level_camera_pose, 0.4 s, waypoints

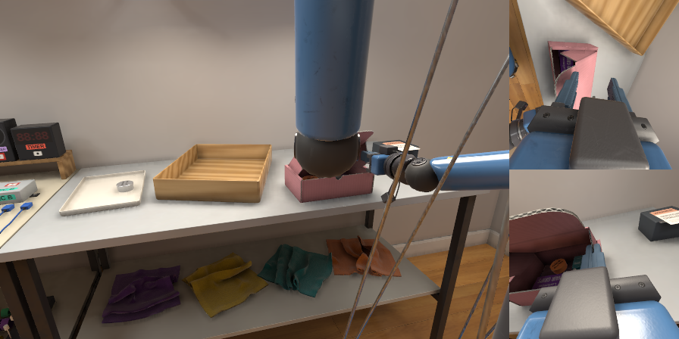R 322 270 843, -22 9 97, 98 1 22, 2. L 138 167 822, -14 87 47, -15 -49 86, 56. Base. Camera 1121, -1 34 94, 100 3 0
R581567461478509597598501522002 L535542455486587547485451586056 B500500500

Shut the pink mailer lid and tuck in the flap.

R581567461478508597598502522003 L556540454486588546484452586056 B501501500
